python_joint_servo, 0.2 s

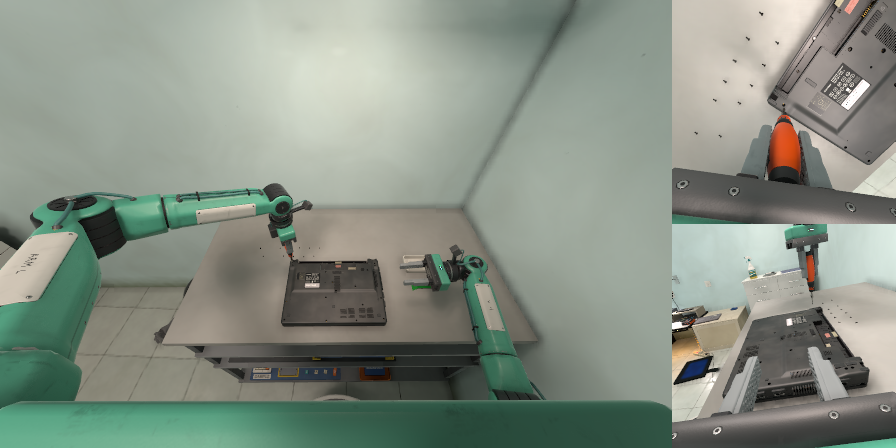R joints 10 18 5 79 -80 99 -90, 526 -228 119, -1 99 -12, 100 1 0, 50. L joints 80 33 -101 89 81 -74 172, 618 163 149, 0 0 -100, -91 -41 0, 26. Torso joints 767. Base. Head 0 46. Camera 136 0 759, 69 0 -72, 0 -100 0
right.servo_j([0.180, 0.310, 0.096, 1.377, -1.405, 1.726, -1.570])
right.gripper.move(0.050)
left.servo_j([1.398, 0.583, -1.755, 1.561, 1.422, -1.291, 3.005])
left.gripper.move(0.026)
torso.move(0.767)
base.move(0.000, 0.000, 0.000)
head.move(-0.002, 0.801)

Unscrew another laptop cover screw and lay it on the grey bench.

left.servo_j([1.402, 0.589, -1.761, 1.569, 1.404, -1.285, 2.925])
left.gripper.move(0.000)
